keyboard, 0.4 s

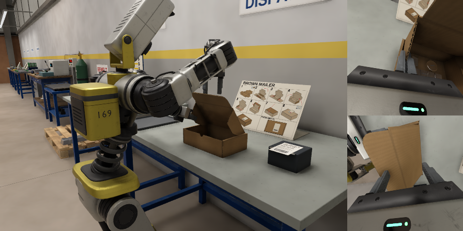R 178 173 1192, -2 100 -2, 78 3 62, 85. L 93 308 1243, 68 46 57, 66 -4 -75, 2. Base. Camera 431, 0 23 97, 100 2 0

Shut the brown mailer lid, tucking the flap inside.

R> a21 f36 s16 L> x2
